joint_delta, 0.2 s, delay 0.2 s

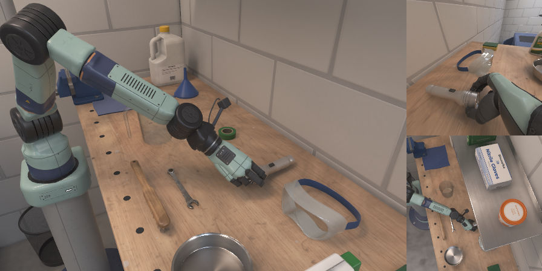R joints -19 39 33 92 94 -13 -58, 500 502 28, -7 61 -79, 99 12 0, 35, tips 15 22 124, 24 72 125, 7 73 125, -10 40 63, -21 39 57. Camera 1003 112 518, -78 38 -51, 45 89 -2

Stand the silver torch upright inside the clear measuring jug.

R502515605400700264192485t505544481i497475492m499477491r500500496l500500497
